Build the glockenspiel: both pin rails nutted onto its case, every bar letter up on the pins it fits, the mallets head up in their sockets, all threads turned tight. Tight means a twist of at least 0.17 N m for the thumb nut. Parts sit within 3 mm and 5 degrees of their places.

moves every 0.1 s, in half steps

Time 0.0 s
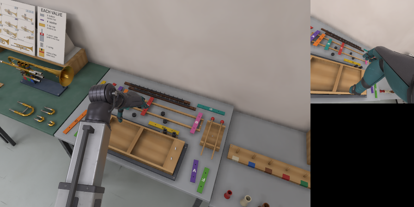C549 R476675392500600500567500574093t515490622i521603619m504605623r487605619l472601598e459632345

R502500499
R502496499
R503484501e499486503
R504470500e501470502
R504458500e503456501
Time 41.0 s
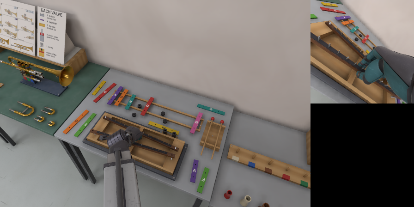C549 R472729387500600501533499594010t515533622i523559622m507559623r492529564l483531556e472671336

R501504502
hold
R502500499
R501502497
R503502496
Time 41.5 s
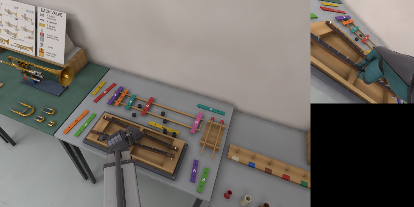C549 R472729387500600501533499594010t514533622i523559622m507559623r492529564l483531556e472672336

R505502497
hold
R505502502
hold
R504504503
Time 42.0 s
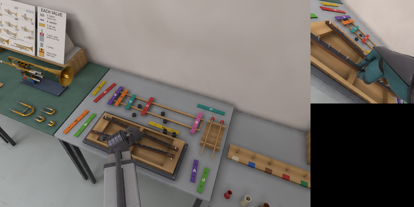C549 R472729387499600501533499594010t514533622i523559622m507559623r492529564l483531556e472672336

hold
R501504502
hold
R500504500
R502506499m498488494
R502508499
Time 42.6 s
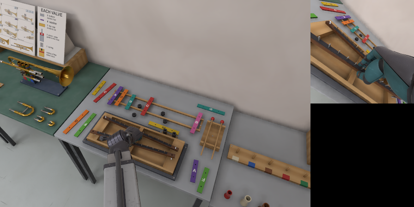C549 R472729387500600501533499594010t514533622i523559622m506559623r492529564l483531556e472672336

hold
hold
R504508500
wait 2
R504498498498502501500
R504492498498506501500
R503492501
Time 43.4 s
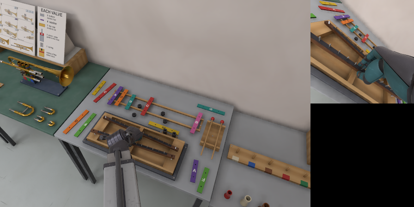C549 R472729387499600500535500594010t514533622i523559622m505559623r492529564l483531556e472671336

hold
hold
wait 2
R502498499503500501500
hold
hold
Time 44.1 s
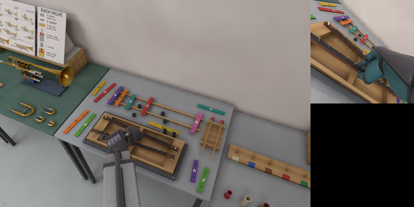C549 R472728387499600502536499593010t514533622i523559622m505559623r492529564l483531556e472671336

R501500502
R501502502
R502504499
R503504496
hold
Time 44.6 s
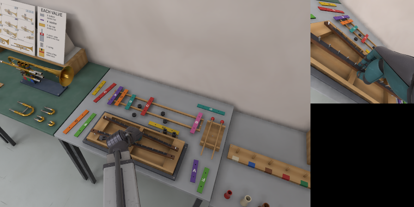C549 R472729387499600502536499593010t514533622i523559622m505559623r492529564l483531556e472672336

R504500500
R505500502
R504500503
R502500504
R502500504
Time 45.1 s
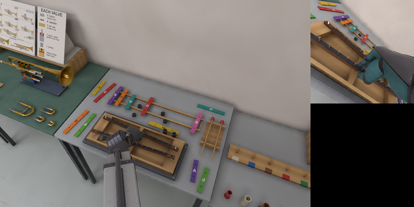C549 R472729387499600502536499593010t514533622i523559622m505559623r492529564l483531556e472672336

R501500502
R500500500
R499500498
R499500498
R501500497
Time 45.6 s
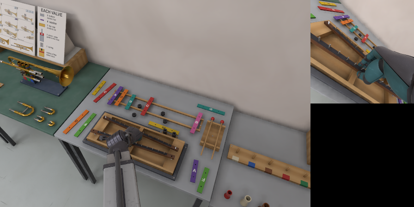C549 R472730387499600502536499593010t514533622i523559622m505559623r492529564l483531556e472672336

Rt504522491i499491497m500488495
R504502500
hold
R503504501
hold
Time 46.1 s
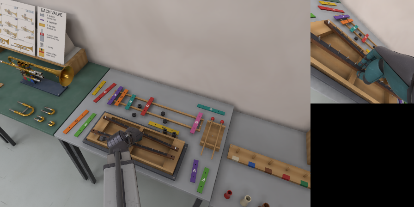C549 R472730387499600502536499593010t514533622i524559622m506559623r492529564l483531556e472673336

hold
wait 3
R503508501
R503518501
R502522499
R502520499
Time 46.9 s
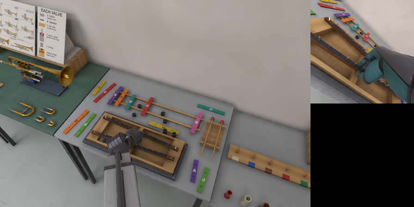C549 R472734387499600502536499593010t514533622i524559622m506559623r492529564l483531556e472675336

R503510501500500500500
hold
R502500499
R502500499
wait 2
Rt502511496i499495499m500493497
Rt499500500i500499500m500501500r500500501
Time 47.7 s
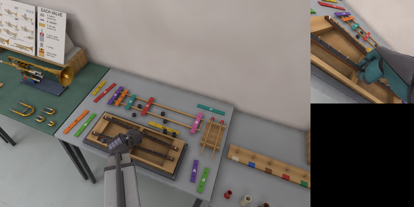C549 R472735387499600501536499593011t514533622i524559622m506560623r492529564l483531556e472677336

Rt500499500i500501500r499500500
Rr500500499
Rt500500499i500502500m500501500r500500499
Rt500499500i500502500
Rt500495500i500505500m500505500r500500501
Rt501492500i500510500m500510500r500500503l500500502
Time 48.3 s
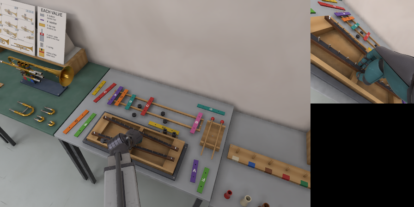C549 R472735387499600501536499593018t514530622i524563622m506563623r492529565l483531556e472677336

Rt501494500r499502509l499501507
Rl499500507
Rr499502508l500500509
Rr500501505l500501508
Rr500501503l500501502
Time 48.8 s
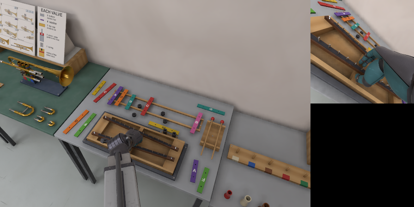C549 R472735387499600501536499593033t515524622i524571622m506571623r491531576l482531567e472677336

Rl500501502
Rr500500501l500500502
Rl500500503
hold
R503488501
R503466501
R511448508500490500500
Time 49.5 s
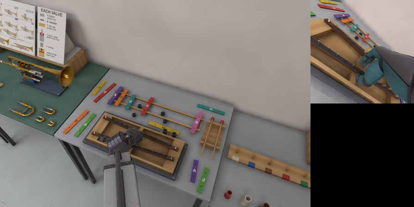C549 R472730388499600502535499594033t515523622i524571622m506571623r491531579l482532570e472674336

R526442521499474498500
R543456539497454499500
R558480556498436501500
R570496566501426502500
R577502572501420502500
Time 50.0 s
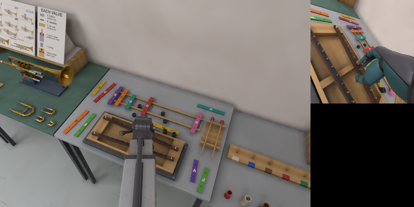C549 R485723400500600500485500599033t515523622i524571622m506571623r491531579l482532570e490667347

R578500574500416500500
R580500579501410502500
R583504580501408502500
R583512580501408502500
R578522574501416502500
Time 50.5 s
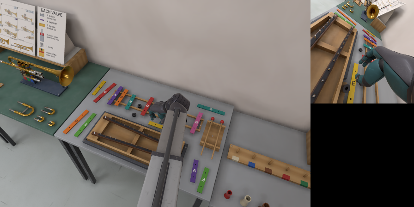C549 R505725420500600500418500557033t515523622i524571622m506571623r491531579l482532570e522670379

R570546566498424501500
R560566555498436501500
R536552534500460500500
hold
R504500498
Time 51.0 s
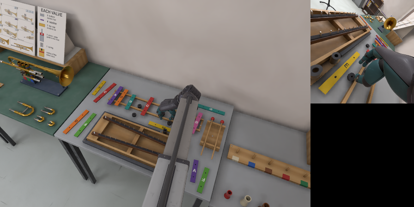C549 R515735429500600500403500522033t515523622i524571622m506571623r491531579l482532570e538680403

hold
hold
hold
R517496490
R533494482
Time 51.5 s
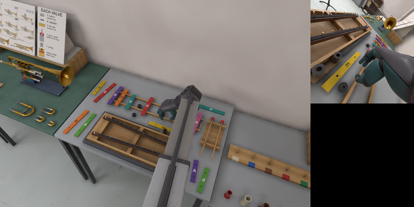C549 R518735428500600500403500523033t515523622i524571622m506571623r491531579l482532570e538680402

R528496484
R513498494
hold
hold
hold
R541500478498518501500
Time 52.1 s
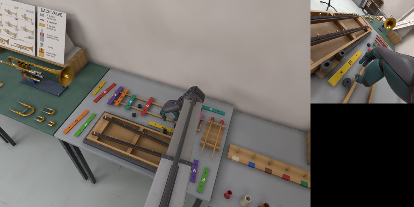C549 R520734427500600500403500523033t515523622i524571622m506571623r491531579l482532570e541679400

R573500463498534501500
R559500470500528500500
R523500489
hold
hold
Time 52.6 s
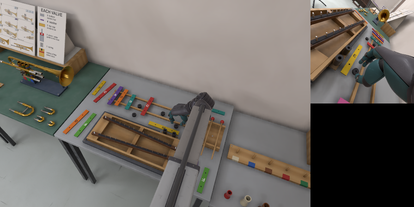C549 R530735422500600500408500539033t515524622i524571622m506571623r491531579l482532570e549679391

hold
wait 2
R500514500
R499528498501500502500
R499534498
R500530500
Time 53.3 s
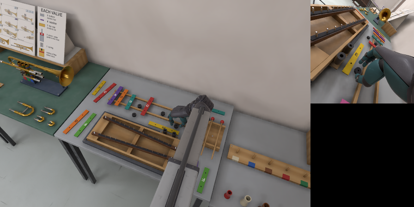C549 R530738422499600500408500539033t515524622i524571622m506571623r491531579l482532570e549684391

R501524502
R502520499
R502512499
hold
Rt500501500i500503501m500499500r500500499
Rt500506499i499500500m500497499r500500498l500500499
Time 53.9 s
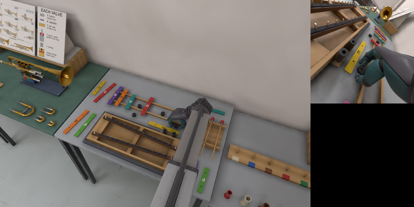C549 R530744422499600500408499539033t515524622i524572623m506571623r491531579l482532570e549687392

Rt501511497i499497499m500495498r500499496l501499497
Rt501509498i499496499r500499496l502499496
Rt500495501i500500501m500503500r500500501l500501502
Rt499491502i501501501m500504501l500501502
hold
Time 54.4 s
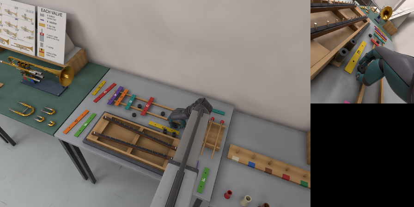C549 R530744422499600500408499539026t516529621i523571623m506569622r492531577l482532568e549687392

Rt500497501l500501502
R502490499t500497501i500502500m500502501
R502474499m500501500
R502460499t500499500l500500501
R502456499499500498500
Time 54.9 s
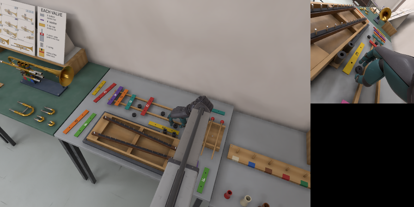C549 R530739422500600500408500539035t515522622i524573623m506572623r491531579l482533570e549683391

R502464499
hold
hold
hold
hold
hold
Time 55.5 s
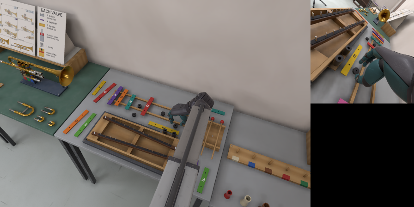C549 R530735422500600500408500539035t515522622i524573623m506572623r491531579l482532571e549679391

R498512501501500502500
R496526502
R496534502501500502500
R498532501
R500526500
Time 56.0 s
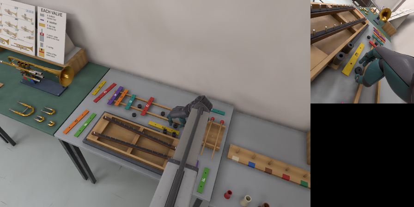C549 R529741422499600500408499539035t515522622i524573623m506572623r491531579l482532571e548685392

R502520499
R502512499
hold
hold
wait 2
R503500501501500502500t500504500i500495500m500497500
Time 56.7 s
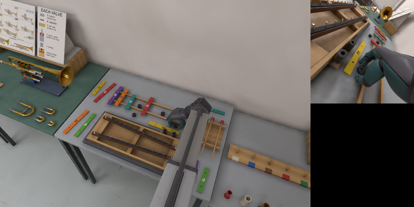C549 R529744422500600500408500539035t515522622i524573623m506572623r491531579l482532571e548687392

Rt500506500i500494500m500496500
Ri500494500m500496500
Rt500505500i500494500m500496500
Rt500505500i500494499m500496500
Rt500505500i500494499m500496500
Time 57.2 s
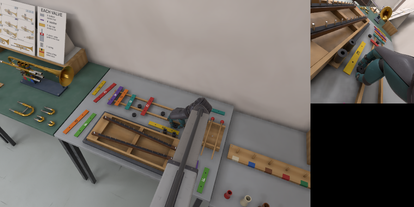C549 R529743422499600500408499539022t515528622i524564623m506566623r491531579l482532571e549687392

Rt500501500i499500500m500496500
Ri500501500m500496500
Rm500496500
Rt500506499i500498500m500499500r500500499
Rt501514496i499495499m500497498r500499497l501499498
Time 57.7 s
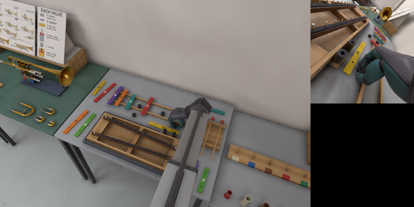C549 R529743422499600500408499539020t515528623i524564623m506562623r491531579l482532571e548687392

Rt502520493i498491498m500493496r500499496l501499496
Rt502519493i498491498m500491496r500499496l502499496
Ri499490498r500499496l502499496
Rt501517494r500499496l502500496
Rr500499496l501499496
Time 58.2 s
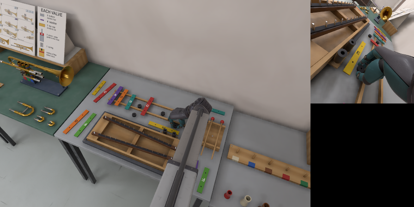C549 R529744422499600501408499539016t515531622i524562623m506562622r492530574l484531564e549687392

Rr500499496l501499496
Rr500499496l500499496
Rr500499496
R502494499r500499496
R502484499r500500496l500501499
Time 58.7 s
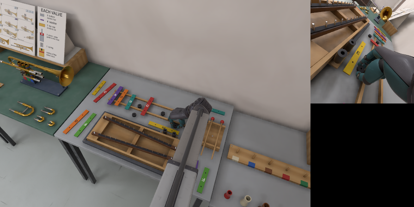C549 R529743422499600501408499539016t515531622i525562623m506562622r492528568l484530559e549687392

R501468493500498500500
R501450484500496500500
R500438471500486500500r500500497l500501499
R500434458500474500500
R498446445500454500500
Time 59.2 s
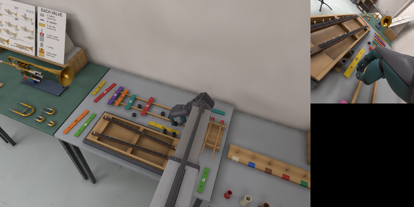C549 R528732418499600501405499532016t515531622i525562623m506562622r492528565l483531557e548676389

R498464436500434500500
R498482432498420501500
R498488432498414501500
R498488430497412499500
R497488428497410499500
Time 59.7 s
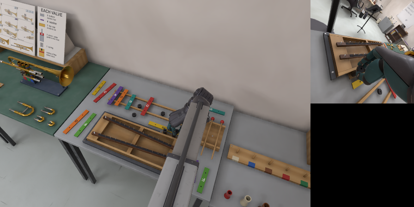C549 R527725399500600502408500462016t515531622i525562623m506562622r492528564l483531556e544670389

R497496428497410499500
R498512426497412499500
R497516439497430499500
R499510470497464499500
hold
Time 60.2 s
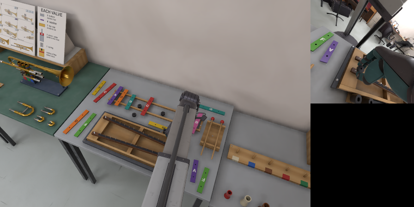C549 R526726384500600501447501415016t515531622i525562623m506562622r492528564l483531556e532671385

R502502499
hold
R502500499498500501500
hold
hold
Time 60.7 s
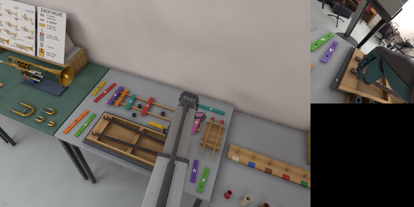C549 R526726384500600500448500414016t515531622i525562623m506562622r492528564l483531556e532672386

R503508496
R502514495
R503516496
R502512499
R502514499
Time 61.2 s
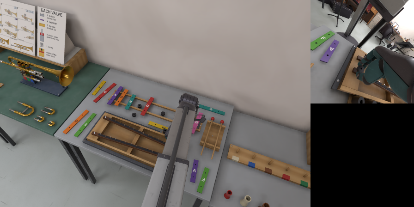C549 R526730383500600500448500414016t515531622i525562623m506562622r492528564l483531556e532674385

R502514499
hold
hold
R502500499
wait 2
R502500499500548500500
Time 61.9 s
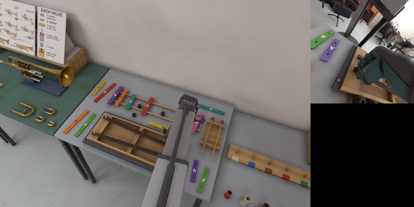C549 R526731383500600500446500416016t515530622i525561623m506562622r492528564l483531556e532676385

R502500499500596500500t503518494i498492498m499491496r500501498
R501500497500616500500
R501500497501622502500
R501500497503622501500
R501500497503622501500
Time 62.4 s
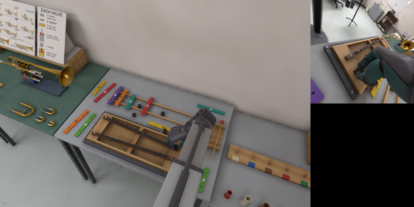C549 R526731383500600500400500495016t515530622i524561623m505561622r492529564l483531556e545675366

R501500497503620501500
R501500497503622501500
R501500497502620499500
R501500497502620499500
R501500497502614499500
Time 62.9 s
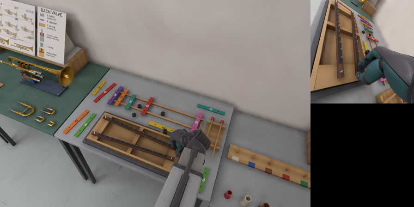C549 R526731383500600500458500591016t515531622i524561623m505562622r492529564l483531556e535674340

R500500496502606499500
R501500497504596498500
R499500498504590498500
R499500498501584497500
R497500499499584498500t502516494i498490497
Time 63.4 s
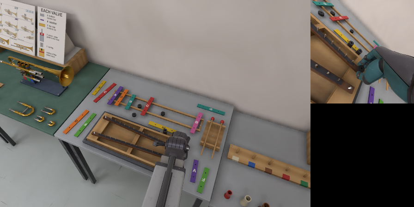C549 R526732383500600500538500593016t515532622i524562623m505563622r492529564l483531556e516673332

R500498500501588497500
R500498500501592497500
R501498502501604497500
R501498502499614498500
R501498502499620498500
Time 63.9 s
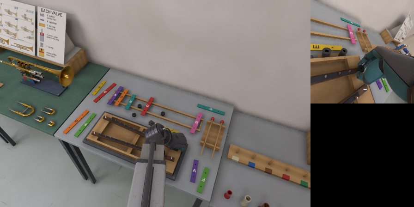C549 R526732383500600501593500536016t515532622i524563623m505563622r492529564l483531556e500674346

R503498501499620498500
R503498501499622498500
R503498501497622499500
R503498501498622501500
R503498501498620501500
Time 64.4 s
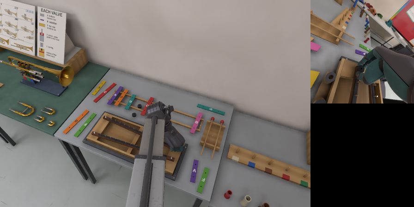C549 R526732383500600501575500434016t515531622i524562623m505562622r492529564l483531556e502675374

R503498501498620501500
R503498501498614501500
R503498501496574502500
hold
hold
